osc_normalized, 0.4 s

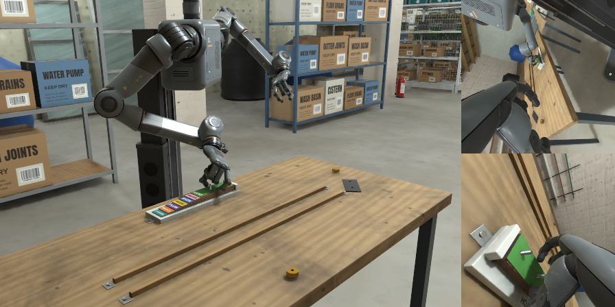R 198 -365 39, -30 -46 -84, 76 -65 8, 27, tips 17 17 108, 27 75 109, 6 45 64, -14 43 57. L 384 301 218, 47 -26 -84, 35 93 -9, 36, tips 17 -10 113, 27 -82 114, 6 -44 74, -13 -40 66. Base. Camera 531 -1569 525, -21 94 -28, 98 21 -2

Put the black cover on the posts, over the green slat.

[0.000, 0.000, 0.000, 0.000, 0.000, 0.000, 0.25, -0.010, -0.100, 0.044, 0.004, 0.096, 0.056, 0.000, -0.010, 0.038, -0.001, -0.016, 0.032, 0.000, 0.000, 0.000, 0.000, 0.000, 0.000, 0.23, 0.000, 0.000, 0.000, 0.000, 0.000, 0.000, 0.000, 0.000, 0.000, 0.000, 0.000, 0.000, 0.000, 0.000, 0.000]
